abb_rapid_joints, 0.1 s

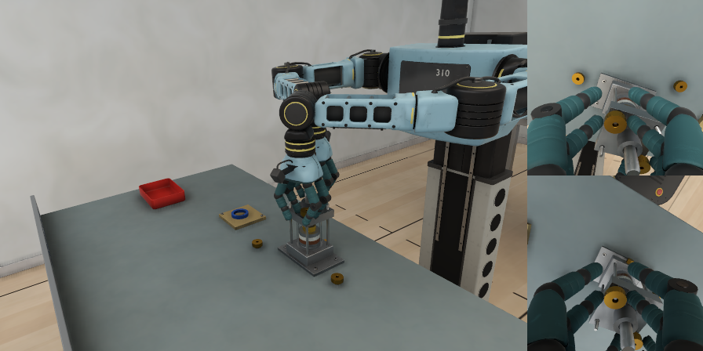R joints 89 22 -88 91 -91 91 132, 476 -41 144, 0 1 -100, -45 89 1, 26, tips 19 -21 131, 19 21 131, -19 21 131, -19 -21 131. L joints 89 8 -88 57 -92 91 -22, 570 33 144, 1 0 -100, 31 -95 0, 28, tips 19 22 131, 19 -22 131, -19 -22 131, -19 22 131. Torso joints 715. Base. Camera 1025 622 530, -49 -79 -37, -83 55 -6
T_ROB_R: MoveAbsJ [88.6,22.5,-87.8,91.0,-91.3,91.3,131.8], vmax, fine, tool0;
T_ROB_R: g_MoveTo 26.1;
T_ROB_R: Set_thumb [18.6,-20.9,130.9];
T_ROB_R: Set_index [18.6,21.4,131.4];
T_ROB_R: Set_middle [-18.6,20.9,131.0];
T_ROB_R: Set_ring [-18.6,-21.5,131.2];
T_ROB_L: MoveAbsJ [89.4,7.6,-88.1,57.0,-92.1,90.9,-22.4], vmax, fine, tool0;
T_ROB_L: g_MoveTo 27.5;
T_ROB_L: Set_thumb [18.6,21.8,130.9];
T_ROB_L: Set_index [18.6,-21.9,131.0];
T_ROB_L: Set_middle [-18.6,-21.6,130.5];
T_ROB_L: Set_ring [-18.6,22.2,130.7];
Set_torso [714.7];
Set_base [0.0,0.0,0.0];

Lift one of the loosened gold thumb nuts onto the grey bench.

T_ROB_R: MoveAbsJ [88.6,22.9,-87.7,90.8,-91.1,91.4,118.7], vmax, fine, tool0;
T_ROB_R: g_MoveTo 16.7;
T_ROB_R: Set_thumb [18.6,-16.6,131.0];
T_ROB_R: Set_index [18.6,16.1,131.4];
T_ROB_R: Set_middle [-18.6,16.4,131.0];
T_ROB_R: Set_ring [-18.6,-17.0,131.2];
T_ROB_L: MoveAbsJ [89.3,8.4,-88.1,57.9,-92.1,91.1,-9.8], vmax, fine, tool0;
T_ROB_L: Set_thumb [18.6,21.8,130.8];
T_ROB_L: Set_index [18.6,-21.7,130.9];
T_ROB_L: Set_middle [-18.6,-21.7,130.5];
T_ROB_L: Set_ring [-18.6,22.3,130.6];
Set_base [-0.1,-0.2,0.0];
